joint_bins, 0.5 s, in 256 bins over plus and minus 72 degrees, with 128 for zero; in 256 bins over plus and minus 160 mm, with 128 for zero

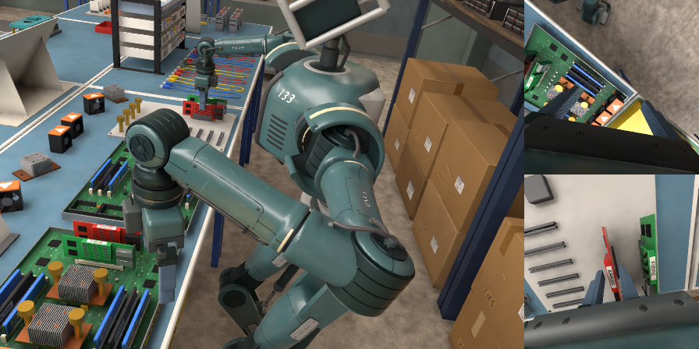R joints 82 106 -93 96 -90 79 2, 272 -606 63, 0 -2 -100, -21 -98 2, 26. L joints 103 85 -82 114 -80 108 -134, 351 408 219, 0 0 -100, -26 97 0, 110. Torso joints 369. Base. Camera 312 913 679, -16 -85 -50, -99 12 12

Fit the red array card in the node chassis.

127 128 127 128 128 127 128 0 128 128 128 128 128 128 128 255 128 128 128 128
